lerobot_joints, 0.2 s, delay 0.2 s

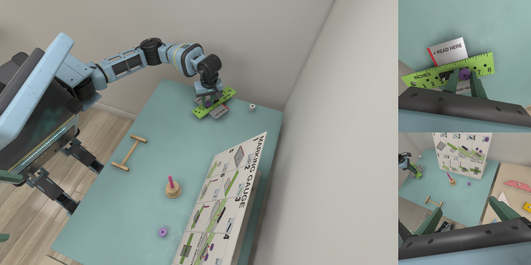R joints 145 39 -47 106 -76 103 34, 433 -145 381, 46 45 -76, 69 -72 0, 110. L joints 111 77 -64 87 -93 104 -35, 484 551 49, 0 0 -100, -70 -71 0, 26. Torso joints 309. Base. Camera 831 -50 862, -30 46 -84, 84 55 0
{"right_j1.pos": 145.1, "right_j2.pos": 39.2, "right_j3.pos": -46.9, "right_j4.pos": 106.4, "right_j5.pos": -75.6, "right_j6.pos": 102.9, "right_j7.pos": 34.0, "right_grip.pos": 100, "left_j1.pos": 111.2, "left_j2.pos": 76.5, "left_j3.pos": -63.8, "left_j4.pos": 86.7, "left_j5.pos": -93.5, "left_j6.pos": 104.0, "left_j7.pos": -35.4, "left_grip.pos": 24, "t1.pos": 309.4, "forward.pos": 0.0, "left.pos": 0.0, "turn_left.pos": 0.0}

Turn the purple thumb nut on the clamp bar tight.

{"right_j1.pos": 145.3, "right_j2.pos": 39.1, "right_j3.pos": -46.9, "right_j4.pos": 106.2, "right_j5.pos": -75.6, "right_j6.pos": 103.0, "right_j7.pos": 34.0, "right_grip.pos": 100, "left_j1.pos": 111.2, "left_j2.pos": 76.9, "left_j3.pos": -64.1, "left_j4.pos": 87.2, "left_j5.pos": -93.4, "left_j6.pos": 103.3, "left_j7.pos": -87.1, "left_grip.pos": 0, "t1.pos": 308.6, "forward.pos": 0.0, "left.pos": 0.2, "turn_left.pos": 0.0}
